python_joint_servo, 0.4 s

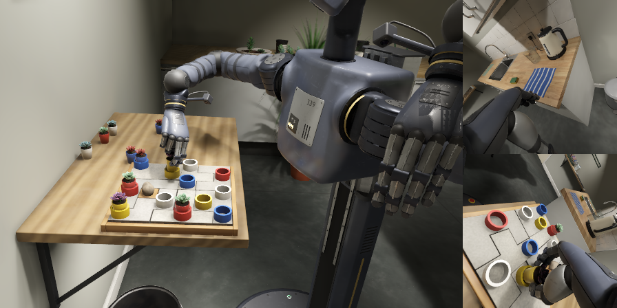R joints 64 78 -69 131 95 -57 -47, 390 -223 945, 24 -8 -97, 0 100 -8, 30, tips 15 23 124, 24 69 125, 6 69 125, -10 41 58, -21 41 53. L joints 96 108 -31 141 107 -114 61, 230 399 1190, 0 0 -100, -87 -50 0, 96, tips 15 12 123, 21 -106 124, 4 -106 125, -13 -107 122, -28 -104 102. Torso joints 679. Camera 591 691 1410, -35 -83 -43, -93 36 6
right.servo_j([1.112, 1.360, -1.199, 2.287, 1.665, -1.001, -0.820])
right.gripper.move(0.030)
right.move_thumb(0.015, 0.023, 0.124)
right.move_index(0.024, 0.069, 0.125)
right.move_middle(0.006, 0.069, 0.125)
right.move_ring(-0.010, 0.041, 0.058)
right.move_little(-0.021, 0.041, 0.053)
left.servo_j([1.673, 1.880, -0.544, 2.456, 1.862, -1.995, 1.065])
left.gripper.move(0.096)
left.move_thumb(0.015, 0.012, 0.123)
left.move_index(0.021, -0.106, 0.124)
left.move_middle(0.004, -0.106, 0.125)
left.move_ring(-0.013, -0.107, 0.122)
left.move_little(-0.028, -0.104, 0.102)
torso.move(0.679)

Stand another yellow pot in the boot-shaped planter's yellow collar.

right.servo_j([1.071, 1.356, -1.223, 2.278, 1.623, -0.958, -0.834])
right.gripper.move(0.016)
right.move_thumb(0.016, 0.030, 0.123)
right.move_index(0.023, 0.065, 0.124)
right.move_middle(0.006, 0.066, 0.124)
